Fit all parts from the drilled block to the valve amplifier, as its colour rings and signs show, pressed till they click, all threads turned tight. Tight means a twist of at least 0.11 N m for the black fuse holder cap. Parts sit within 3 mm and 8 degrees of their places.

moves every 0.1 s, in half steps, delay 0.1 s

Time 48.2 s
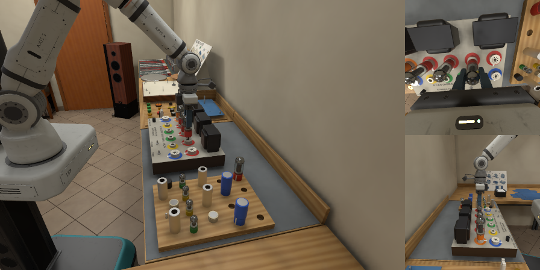C529 R488599446500600500526500403029e420480420

R500514500
R500516500
R500518500
R500520500
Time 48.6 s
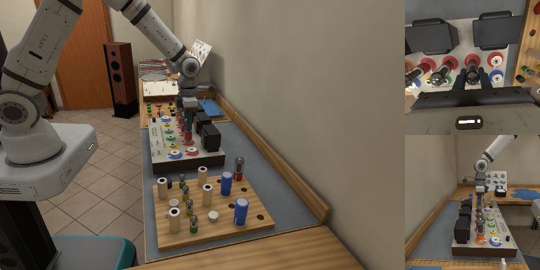C529 R488601447500600500526500403029e422481421

R500526500
R500530500
hold
hold
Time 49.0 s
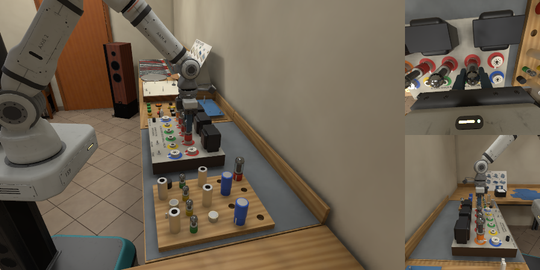C529 R488603446500600500526500403029e423482421

R500510500
R500500500
R500496500
hold
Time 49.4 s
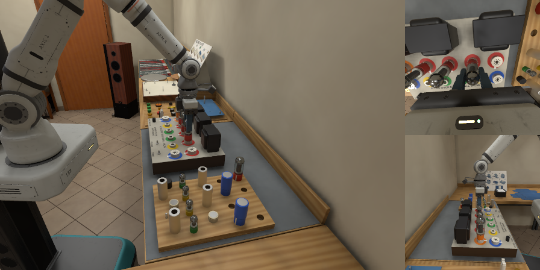C529 R488603446500600500526500403029e423482421

hold
R500500500 B500500500
hold
hold
hold
R500500500500500500512
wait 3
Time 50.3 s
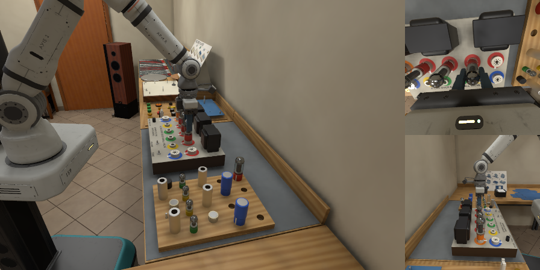C529 R488603446500600500526500403035e423482421

hold
hold
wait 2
R498474499
R498446499
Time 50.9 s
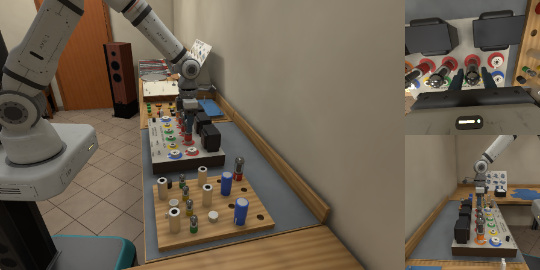C529 R488602446500600500526500403041e423482421

R501420498
R507412493500498500500
R528426473500492500500
R549448453500484500500
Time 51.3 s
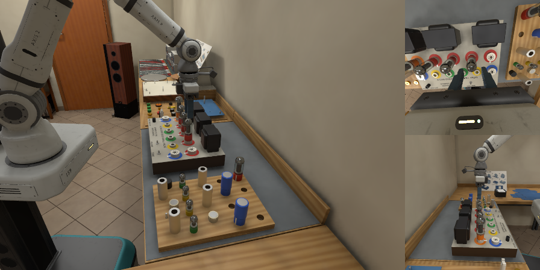C529 R489586445501600500527500404041e416477418

R563476443499474502500
R564492442499466502500
R564500442500462500500
R564500442500462500500
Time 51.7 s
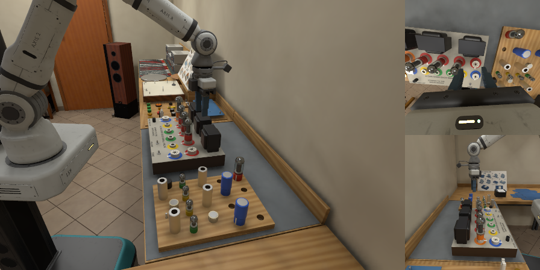C529 R502581434500600500546500411041e420479414

R564500442500462500500
R564500442498462499500
R562500441499462497500
R561500442500462500500
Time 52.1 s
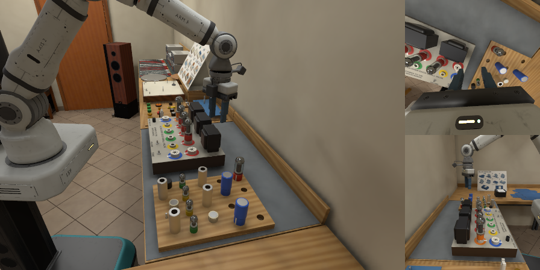C529 R516581421500600500569500428041e430484410

R564506442500462500500
R563516443500466500500
R554544449498480499500
R544570460499492497500
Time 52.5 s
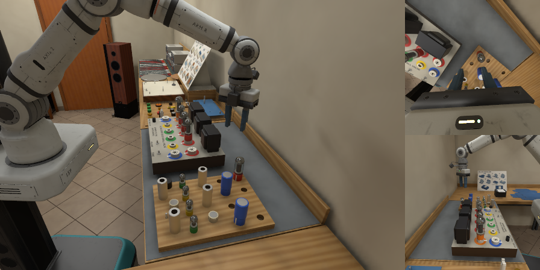C529 R529583409500600500585501448041e440493405

R527580478
R512570489
R502548497
R500530500
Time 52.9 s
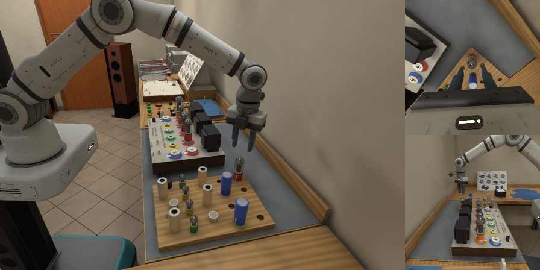C529 R534599404500600500586500449041e448502402

R500514500
hold
hold
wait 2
R497516501
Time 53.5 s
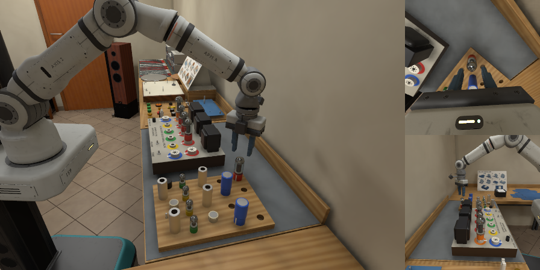C529 R534602404501600500586499449041e449503402

R496536499
R497554501
R499558502
R499552502
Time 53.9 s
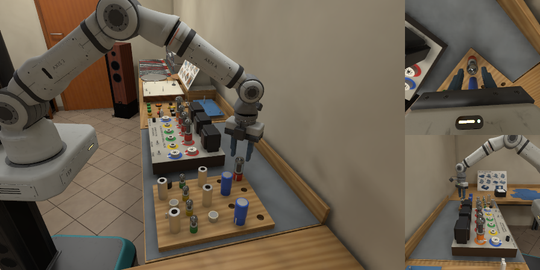C529 R534608404501600500586500449041e451506402

R500538500
R500518500500500500500
hold
R500498500
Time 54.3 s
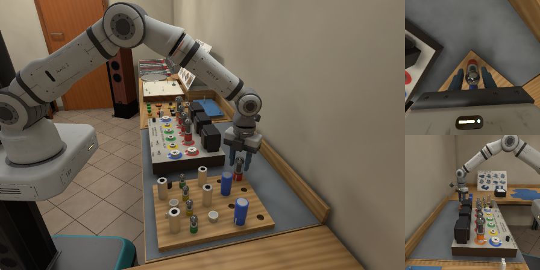C529 R534617404500600500586500449041e453510403

R500498500500500500460
R500500500500500500460
R500500500500500500460
R500500500500500500466
hold
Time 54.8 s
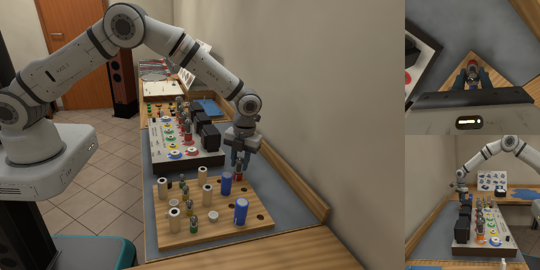C529 R534617404500600500586500449030e454510403

hold
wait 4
R498476499
R498448499
R498420499
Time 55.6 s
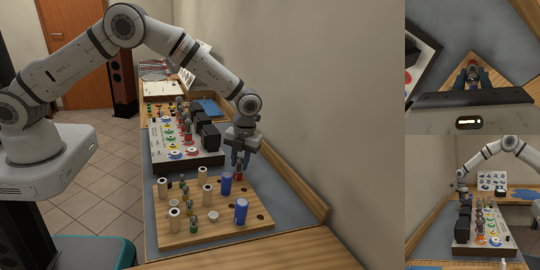C529 R534615404500600500586500449029e453509403

R497406501
R491396506
R483394510499502502500
R470398519499510502500
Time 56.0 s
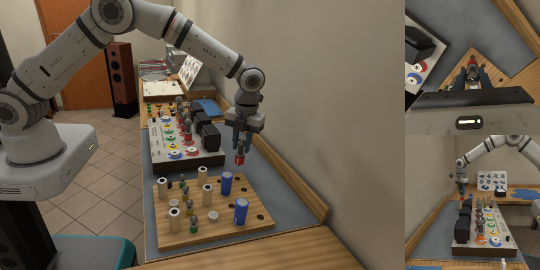C529 R533596405501600500586500449029e447501403

R457408524500520500500
R449428528500530500500
R445450531500536500500
R447470532502536501500
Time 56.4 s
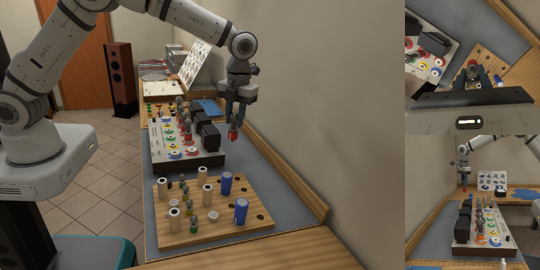C529 R525577409501600500578499438029e436489405

R447480532502536501500
R445488531500538500500
R445496531500538500500
R447498532500538500500
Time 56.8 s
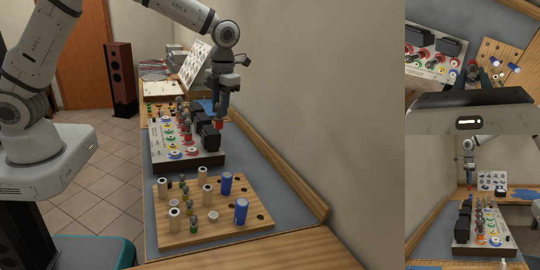C529 R514572416501600500558500419029e426481407

R447500532502538501500
R444502532502538501500
R445510531500534500500
R451540529499522502500
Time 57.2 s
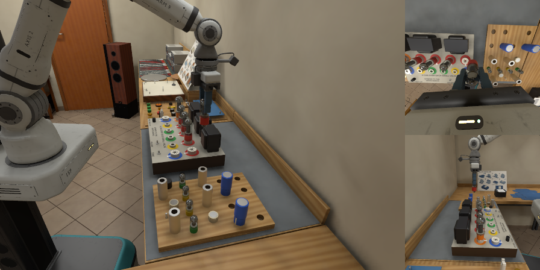C529 R502572423500600500533500406029e417476409

R458570527499510502500
R474580516
R487568508
R494548501
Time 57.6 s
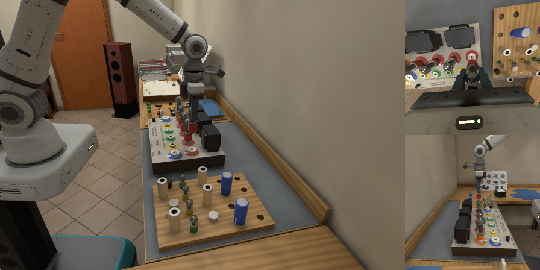C529 R493585428500600499523499403029e416476411

R498530499
R500514500
R500502500
hold
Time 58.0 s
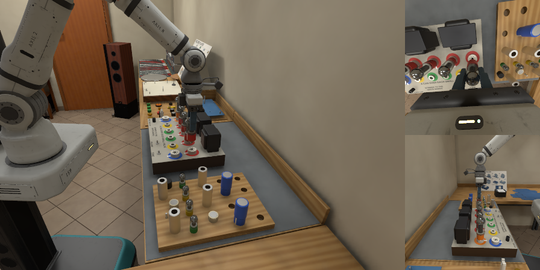C529 R493592428500600500523500403029e419478412

hold
hold
R503508499500498500500
R503518499
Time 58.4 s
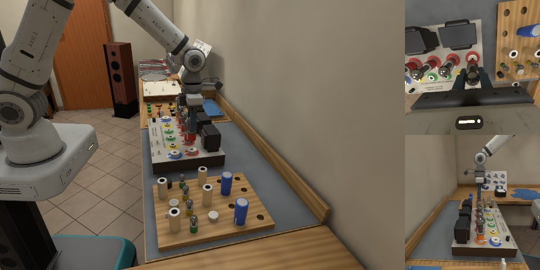C529 R493592428500600500523500403029e419478412

R503530499
R500536500501498498500
R500530500
R500520500500500500500
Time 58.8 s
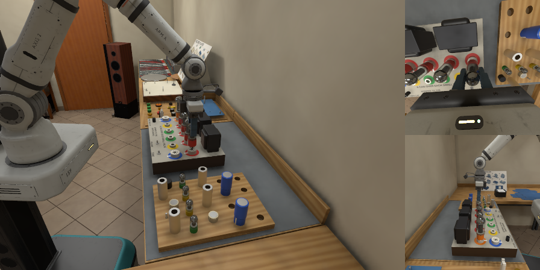C529 R493599428500600500525500403029e422480413

R500516500
R500516500
R500516500
R500520500
